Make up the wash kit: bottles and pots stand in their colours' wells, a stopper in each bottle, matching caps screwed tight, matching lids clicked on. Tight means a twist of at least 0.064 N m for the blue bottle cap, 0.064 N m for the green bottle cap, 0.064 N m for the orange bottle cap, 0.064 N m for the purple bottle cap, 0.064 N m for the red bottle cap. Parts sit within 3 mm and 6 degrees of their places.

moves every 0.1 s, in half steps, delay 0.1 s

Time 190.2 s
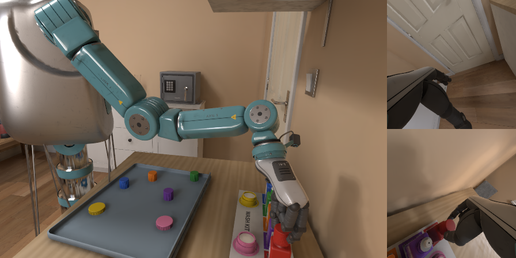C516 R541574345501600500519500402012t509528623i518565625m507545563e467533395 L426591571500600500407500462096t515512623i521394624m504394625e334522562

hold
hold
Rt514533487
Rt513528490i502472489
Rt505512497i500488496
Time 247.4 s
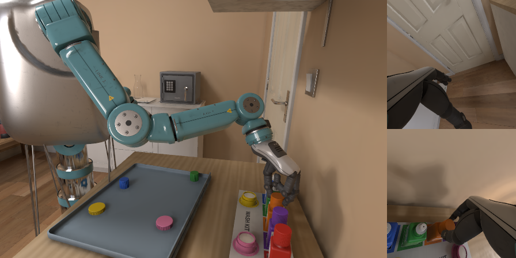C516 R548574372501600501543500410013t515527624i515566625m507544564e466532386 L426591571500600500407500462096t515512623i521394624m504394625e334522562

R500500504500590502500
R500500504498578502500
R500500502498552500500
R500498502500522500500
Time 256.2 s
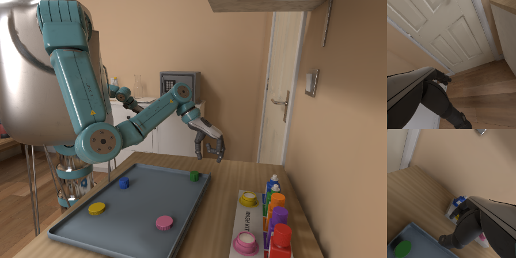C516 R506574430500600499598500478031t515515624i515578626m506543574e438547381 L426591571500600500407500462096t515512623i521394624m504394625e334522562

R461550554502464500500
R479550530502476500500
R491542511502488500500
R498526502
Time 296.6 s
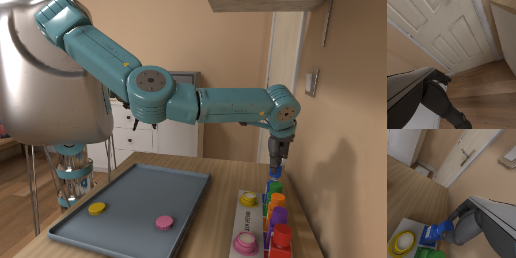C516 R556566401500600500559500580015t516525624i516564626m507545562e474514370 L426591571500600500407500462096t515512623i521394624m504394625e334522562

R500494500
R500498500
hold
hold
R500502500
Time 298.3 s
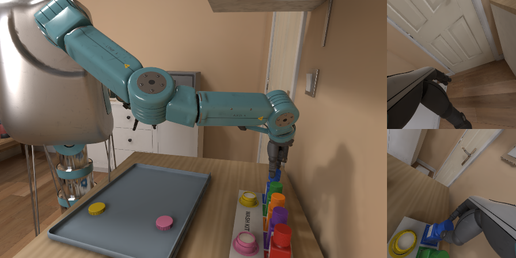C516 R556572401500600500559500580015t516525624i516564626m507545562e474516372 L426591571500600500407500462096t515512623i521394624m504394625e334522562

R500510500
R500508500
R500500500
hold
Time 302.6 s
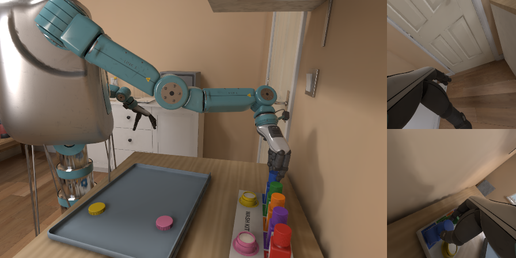C516 R556572400500600500515500401017t516523625i516565626m507545562e479520413 L426591571500600500407500462096t515512623i521394624m504394625e334522562

R500502500500442500500t500499500i500502500
R500502500502414500500t500498500i500502500
R500500502500400500500t499493499i500509499m500499504e438566432
R500498502500396500500t499495500i499507500m500498507
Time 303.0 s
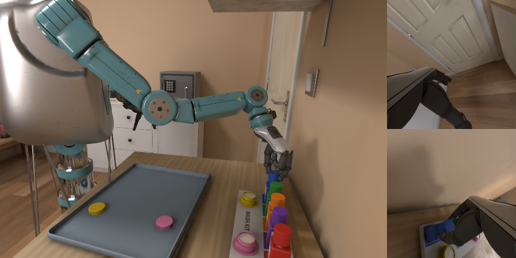C516 R556573400500600500559500419020t516521625i516568626m507545562e468533404 L426591571500600500407500462096t515512623i521394624m504394625e334522562

R500500502500396500500t499499500i499505500m500499509
R502500500500396500500
R502500500502396500500t500502500m499500505
R500500498502396500500
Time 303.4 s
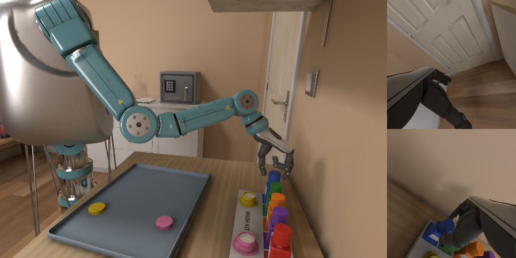C516 R556573401500600499598500483025t515519624i515574626m507543572e462536388 L426591571500600500407500462096t515512623i521394624m504394625e334522562

R500500498502396500500t500501500
R500500498502396502500
R502498498502396502500
R504498498502400500500
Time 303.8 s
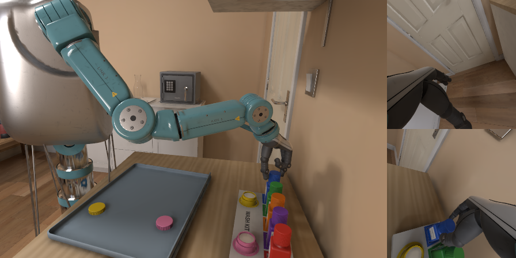C516 R555573401500600499583501556024t515520624i515574626m506543574e468527378 L426591571500600500407500462096t515512623i521394624m504394625e334522562

R502498498502416500500
R500498498502436500500
R500498500500464500500
hold
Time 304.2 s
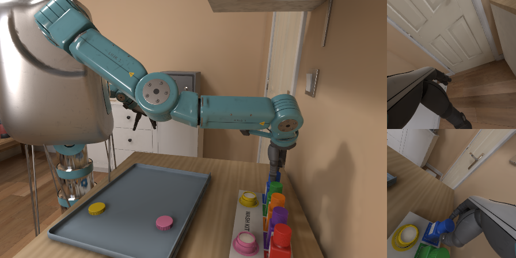C516 R556573401500600500542500591024t515520624i515574626m506543574e480514382 L426591571500600500407500462096t515512623i521394624m504394625e334522562

R500500500500498500500
hold
R500500500
Rt500503500i500495499
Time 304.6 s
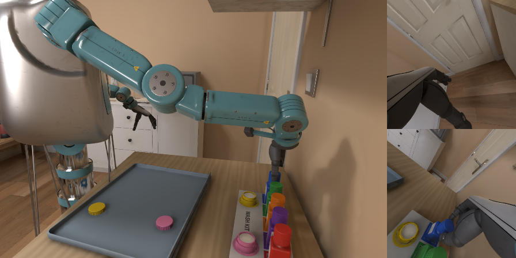C516 R556573401500600500539500592024t515520624i515574626m506543574e480513383 L426591571500600500407500462096t515512623i521394624m504394625e334522562

R500500500500504500500t500508500i500489499
R500500498500508500500t500512500i501487500
R500500498500516500500t500506500i500495500
R500500500500528500500t500504499i500496499
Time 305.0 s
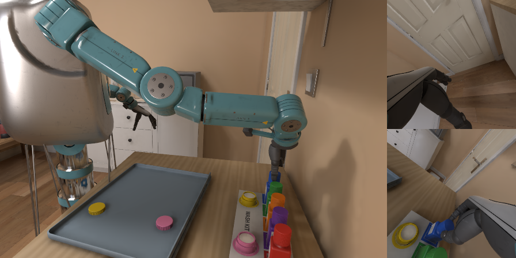C516 R556572401500600500545500589014t515526625i515567626m506543574e478516381 L426591571500600500407500462096t515512623i521394624m504394625e334522562

R500502500498554500500t501511497i501489496m500500497
R500502500498582500500t502517495i503483494e436568478
R498502500500596500500t502517495m500500497
R498500502502600498500t502519494i502482494m500500497
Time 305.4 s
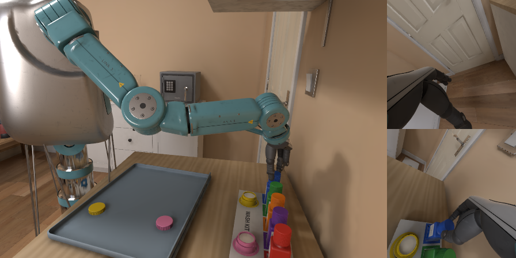C516 R556573400499600499584501555013t515527624i516566625m506543571e467528377 L426591571500600500407500462096t515512623i521394624m504394625e334522562

R500500502502602498500m500500497
R502500502500604500500m500500497e482538559
R502500500500604500500m500500497
R500500500500604500500
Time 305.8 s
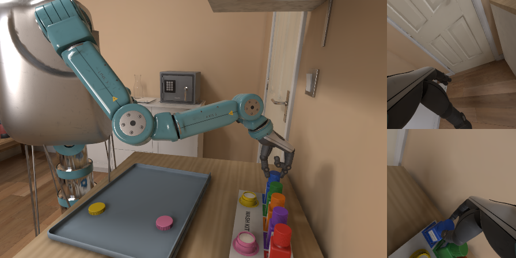C516 R556573401500600500599500483013t515527624i515566625m506543567e462536387 L426591571500600500407500462096t515512623i521394624m504394625e334522562

R500500502500602500500m500500497
R500500502498602500500
R502500502498604502500
R502500502500602502500m500501498
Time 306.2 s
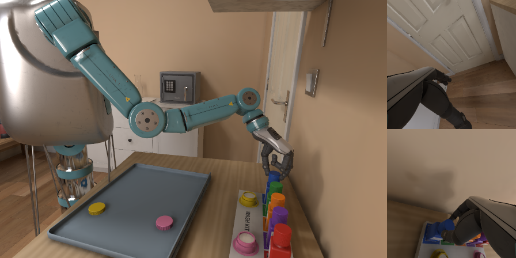C516 R556573400500600500561500421013t515527624i515566625m506543564e469532404 L426591571500600500407500462096t515512623i521394624m504394625e334522562

R500500502498590500500
R500498502498572500500
R500498502500544500500
hold
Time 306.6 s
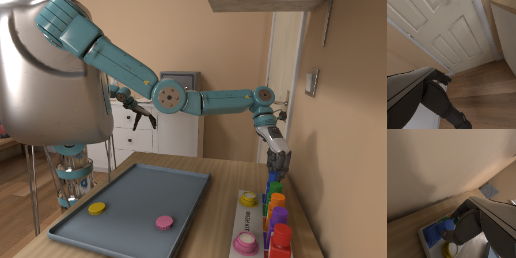C516 R556573401500600500513500401013t515527624i515566625m506544563e480518414 L426591571500600500407500462096t515512623i521394624m504394625e334522562

hold
hold
R500500502500496502500t501510498i502490498
R500500502500492502500t500501500i500499500
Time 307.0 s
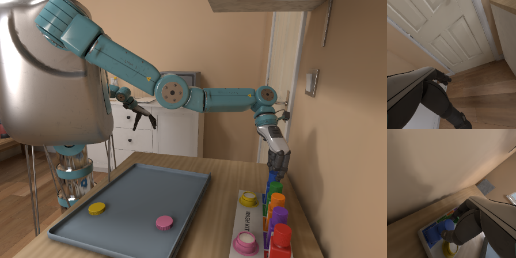C516 R556573401500600500513500401014t515527624i515566625m506544563e480517414 L426591571500600500407500462096t515512623i521394624m504394625e334522562

R500500500500484500500t500499500i500501500
R500500500500472500500t500499500i500501500
R500500498500444500500t500498500i500501500
R500500498500418500500t500498500i500502500e439574446
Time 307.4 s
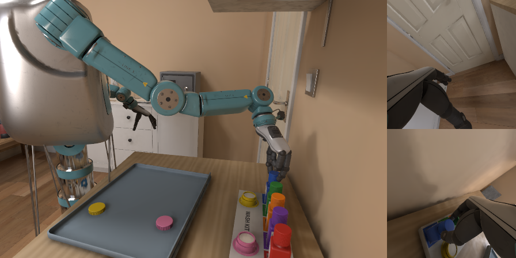C516 R556573401500600500535500406017t515524624i515568625m506544563e475526411 L426591571500600500407500462096t515512623i521394624m504394625e334522562

R498502500500402500500t500495500i500505500m500499504
R500500500500398500500i500505500m500499507
R500500500502396500500t500497500m500499507
R500500500502396500500m500500506
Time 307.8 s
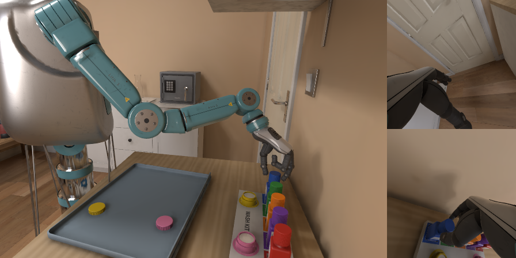C516 R556573401499600499589500454023t515520624i515574625m506543569e464536396 L426591571500600500407500462096t515512623i521394624m504394625e334522562

R500500500502396500500m500501505
R502498498502396500500m500500502
R502498498502396500500m500500502
R500500498502398500500
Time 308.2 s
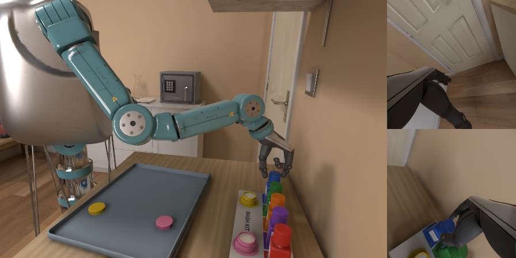C516 R556573401500600499596501529024t515520624i515574625m506543573e463533380 L426591571500600500407500462096t515512623i521394624m504394625e334522562

R500500498502398500500
R502498496502398500500
R504498498502412502500
R502498500502434500500
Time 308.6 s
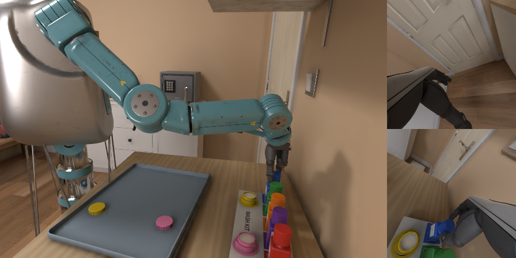C516 R556573400500600499554501584024t515520624i515574625m506543574e475520379 L426591571500600500407500462096t515512623i521394624m504394625e334522562

R500498502502462500500
hold
hold
hold
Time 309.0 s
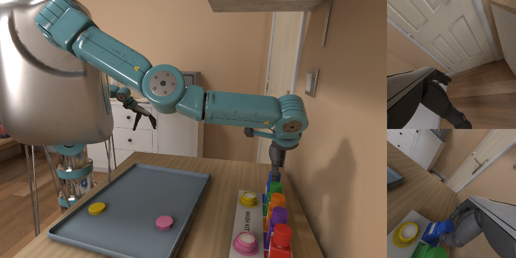C516 R556573401500600500539500592024t515520624i515574625m506543574e480514383 L426591571500600500407500462096t515512623i521394624m504394625e334522562

R500500500500502500500t500505500i500494500
R500500500500506500500t500511500i500489500
R500500498500516500500t500512500i501487500
R500500498500530500500t500502499i500497499
R500502500498558500500t501507498i502492497m500501499
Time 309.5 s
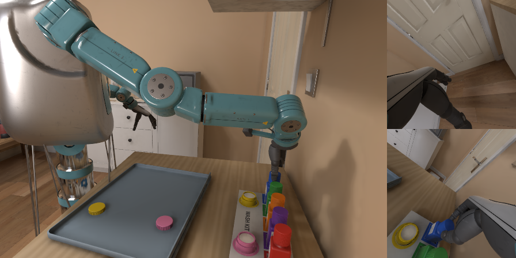C516 R556573401500600500547500588014t515526625i515567626m506543574e477518380 L426591571500600500407500462096t515512623i521394624m504394625e334522562

R498502500498584500500t501514496i502486495m500500497
R498500502500598498500t502518495i502483495e435562488
R500500502502602498500m500500497
R502500502502604498500t502518495i502483495m500500497
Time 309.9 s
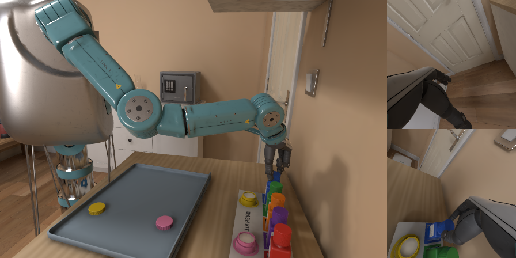C516 R556573401500600499589501546013t515527624i515566625m506543571e464531377 L426591571500600500407500462096t515512623i521394624m504394625e334522562

R502500502500604500500i503483495m500500497
R500500502500604500500m500500497
R500500500500602500500
R500500500500602500500m500500497
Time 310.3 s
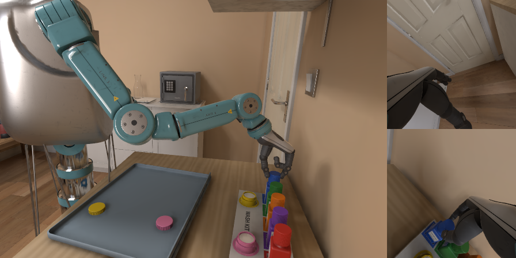C516 R556573401500600500596500473013t515527624i516566625m506543567e463536390 L426591571500600500407500462096t515512623i521394624m504394625e334522562

R502500502498604500500
R502500504498604500500m500500497
R500500504498600502500
R500498502500588502500
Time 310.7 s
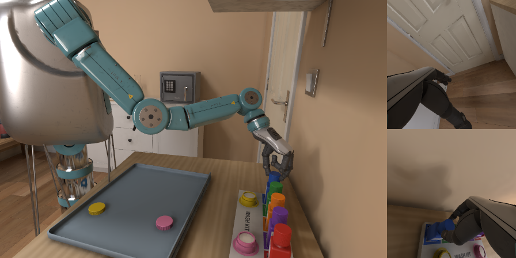C516 R556573401501600500552500415013t515527624i516566625m506544564e472528408 L426591571500600500407500462096t515512623i521394624m504394625e334522562

R500498502500570500500t503518495m500501499
R500498502498542500500
hold
hold
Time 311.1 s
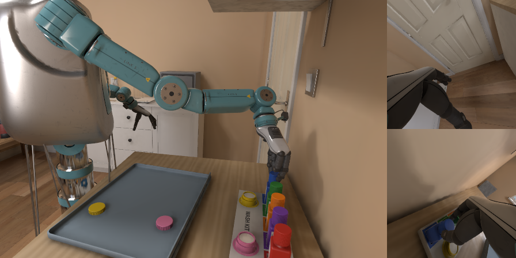C516 R556573401500600500512500401014t515527624i516566625m506544563e481516414 L426591571500600500407500462096t515512623i521394624m504394625e334522562

hold
R500500500500496500500t501513497i501487497
R500500500500492500500t500505499i500496499
R500500500500484500500t500499500i500501500
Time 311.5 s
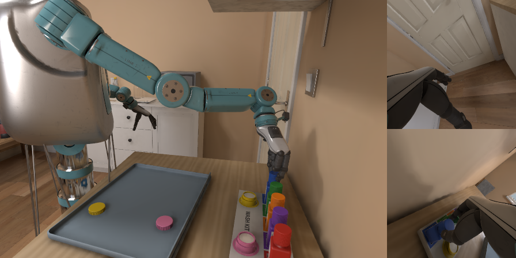C516 R556573401500600499514499401014t515527624i515566625m506544563e480518413 L426591571500600500407500462096t515512623i521394624m504394625e334522562

R500500500502472500500t500499500i501501500
R500500498502444500500t500498500i501501500
R500500498500418500500t500498500i500502500
R498500500500402500500t500495500i500504500m500500502
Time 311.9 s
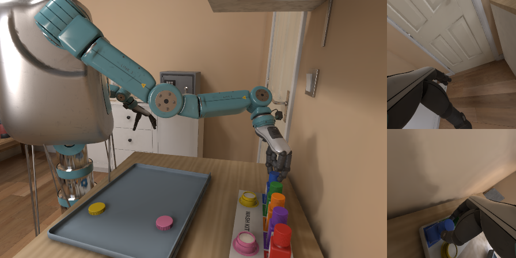C516 R556573401500600500543500410017t515525624i516569625m506544563e471530407 L426591571500600500407500462096t515512623i521394624m504394625e334522562

R498500500500398500500i500505500m500499506e448546419
R500500500500396500500i500503500m500498507
R500500500500396500500m500499507
R502500500502396500500m500500505
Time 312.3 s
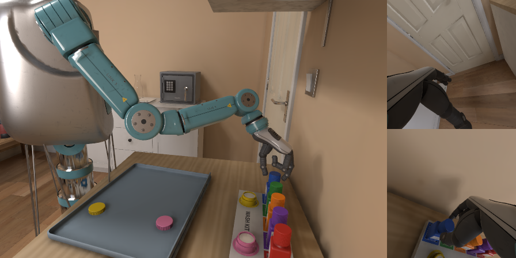C516 R556573401500600499593500463023t515520624i516573625m506543569e462536390 L426591571500600500407500462096t515512623i521394624m504394625e334522562

R502500498502396500500m500501504
R502500498502396500500
R500500498502396500500
R502498498502398502500
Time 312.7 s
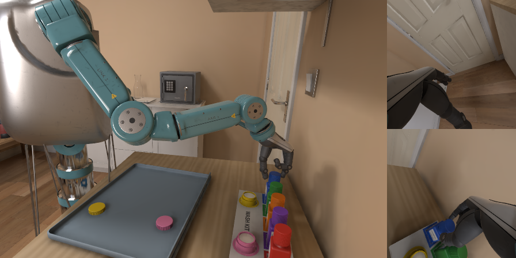C516 R556574401500600499593501538024t515520624i516573625m506544574e465529377 L426591571500600500407500462096t515512623i521394624m504394625e334522562

R502498496502400502500
R502498498502414500500
R502498500502432500500
R500498502502460500500
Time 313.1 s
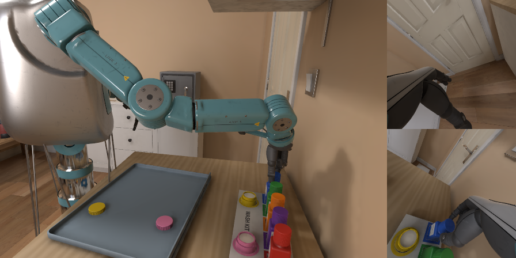C516 R556574401500600499550501587024t515520624i516573625m506544574e479515381 L426591571500600500407500462096t515512623i521394624m504394625e334522562

hold
R498500498
hold
Rt500502500i500498500
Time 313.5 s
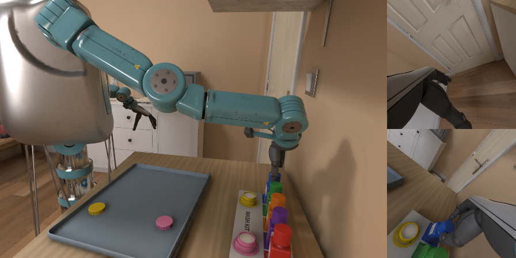C516 R556573401500600500539500592024t515520624i516573625m506544574e481513383 L426591571500600500407500462096t515512623i521394624m504394625e334522562

R500500500498502500500t500508500i500492500
R500500500500506500500t500512500i500488500
R500502498500516500500t500508500i500491500
R500502500500528500500t500503499i500496499m500500499
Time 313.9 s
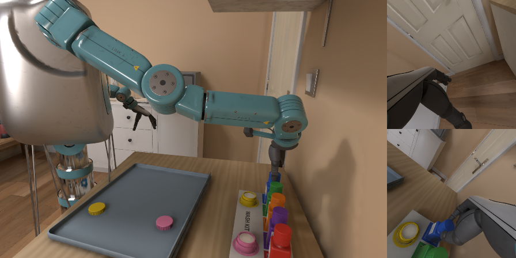C516 R556573401500600500542500591015t515526625i515568626m506544574e479515381 L426591571500600500407500462096t515512623i521394624m504394625e334522562

R500502500500554500500t501510497i502489496m500500497
R500502500500582500500t502517495i503483494e432568471
R500502500500598500500t502518495m500500497
R500500502500602498500t502519495i502483495m500500497
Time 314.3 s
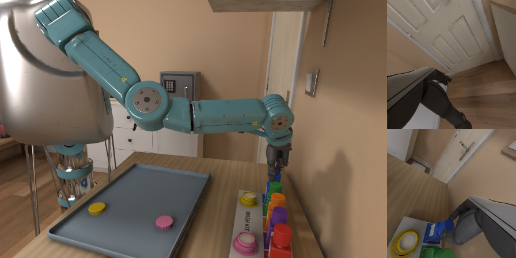C516 R556573401499600499578501563014t515526624i516566625m506544571e467527376 L426591571500600500407500462096t515512623i521394624m504394625e334522562

R500500502500604498500m500500497
R500500500500604498500m500500497
R500500500500604500500
R500502500500604500500m500500497
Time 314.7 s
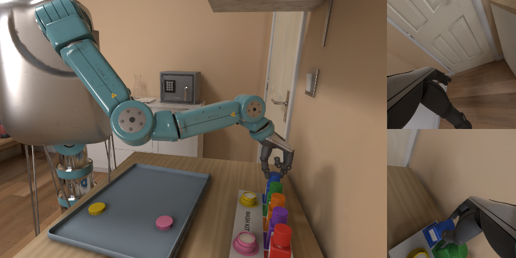C516 R556573401500600500600500493014t515527624i516566625m507544568e462535384 L426591571500600500407500462096t515512623i521394624m504394625e334522562

R502502500500602500500
R502502500500602500500m500500497
R500502502498604502500
R500500502498602502500
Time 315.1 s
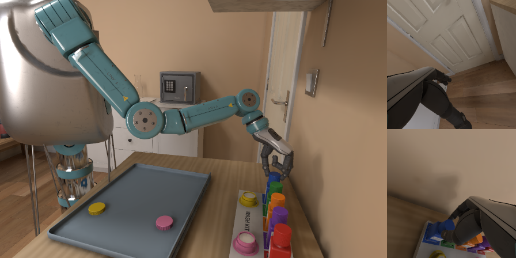C516 R556574400501600501569500427014t515527624i516566625m507544565e469532402 L426591571500600500407500462096t515512623i521394624m504394625e334522562

R500500502498590502500m500501498
R500500502498572500500
R498500502500544500500
Rt502516496i501485496
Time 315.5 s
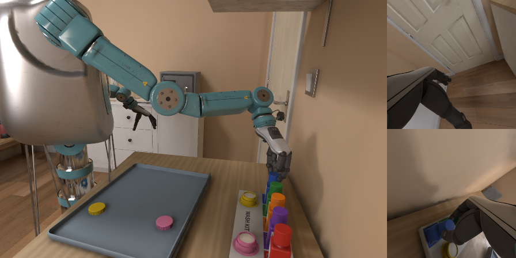C516 R556574401500600500516500401014t515527624i516566625m507545563e480518413 L426591571500600500407500462096t515512623i521394624m504394625e334522562

Rt502510497i500490497
R500500500t502508498i500492498
Rt502507499i501493499
R500500500500498500500t500503500i501497500
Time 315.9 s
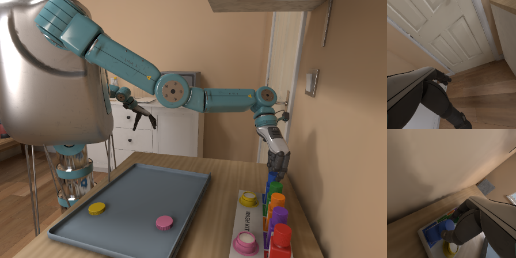C516 R556573401500600500512500401015t516526624i515567625m507545562e480517413 L426591571500600500407500462096t515512623i521394624m504394625e334522562

R500500500500494500500t499500500i501500500
R500500500500486500500t499499500i500501500
R500500500500474500500t499499500i500501500
R500502500500446500500t500498500i500502500
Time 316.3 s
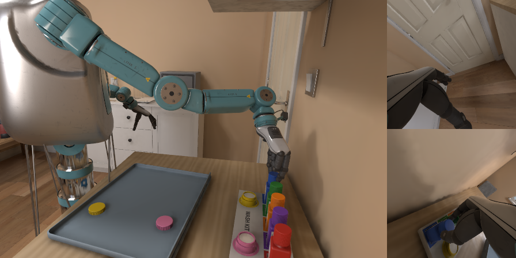C516 R556573401500600500520500402017t515525625i515569626m507545562e478522411 L426591571500600500407500462096t515512623i521394624m504394625e334522562

R500502498500418500500t500495500i500505500m500500501
R498500498500404500500m500499506
R500498500500398500500m500500507
R500500500500396500500m500500506e458526414
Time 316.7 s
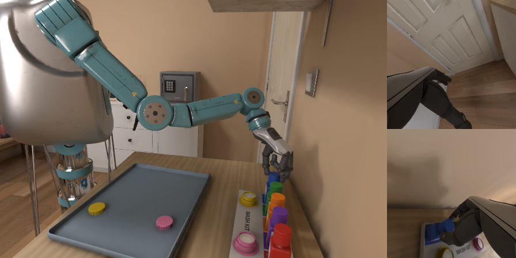C516 R556574401500600500571500430023t515520625i515573626m507544566e466535399 L426591571500600500407500462096t515512623i521394624m504394625e334522562

R500500500500396500500m500500506
R500500500502396500500
R502500500502396500500m500499504
R502498498502396500500
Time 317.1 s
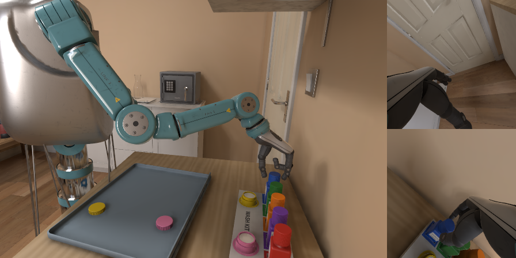C516 R555574401500600499600500499024t515520625i515574626m507544573e462534381 L426591571500600500407500462096t515512623i521394624m504394625e334522562

R502498496502398500500
R502498496502398502500
R502498498502398502500
R502498498502412500500
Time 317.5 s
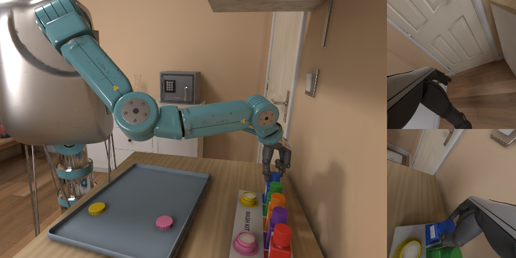C516 R556574401499600499574501568024t515520625i515574626m507543574e471523377 L426591571500600500407500462096t515512623i521394624m504394625e334522562

R502498500502430500500
R500498502502458500500
hold
R498502498498496500500
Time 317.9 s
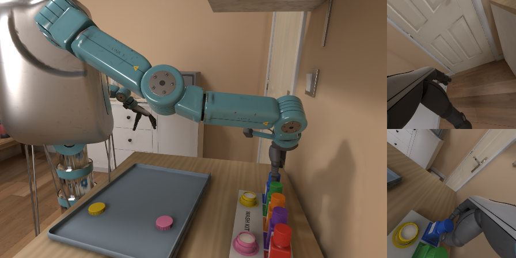C516 R556573401500600500539500592024t515520625i515574626m507543574e481513382 L426591571500600500407500462096t515512623i521394624m504394625e334522562

hold
hold
R500500500500504500500t500503500i500496500
R500500500500508500500t500508500i500491500
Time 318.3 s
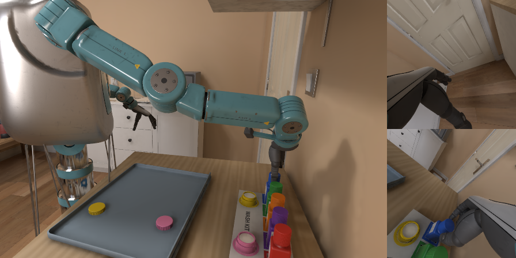C516 R556574401500600500539500592024t515520625i515574626m507543574e480513382 L426591571500600500407500462096t515512623i521394624m504394625e334522562

R500500500500516500500t500513500i500487500
R502500500500528500500t500504499i500495499
R500502500500554500500t500509498i501490497m500500498
R500502500500578500500t502515495i503484494m500500497
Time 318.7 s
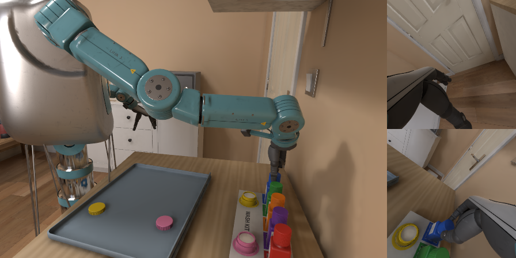C516 R556574401500600499554501584015t515525625i515567626m507543574e474520378 L426591571500600500407500462096t515512623i521394624m504394625e334522562

R498500500500594498500t502519494i503482494m500500497e436562480
R498500502502600498500m500500497
R500500502502602498500t503520495i502482495m500500497
R502500500500602500500m500500497
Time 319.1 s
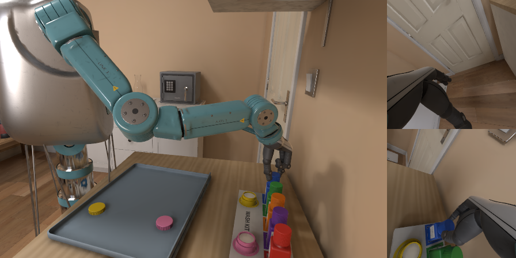C516 R556574401500600500595500532014t514526624i516565625m507543570e463531377 L426591571500600500407500462096t515512623i521394624m504394625e334522562

R502500500500604500500m500500497
R502500500500604500500
R500500502500604500500i503481494m500500497
R500500502498604500500
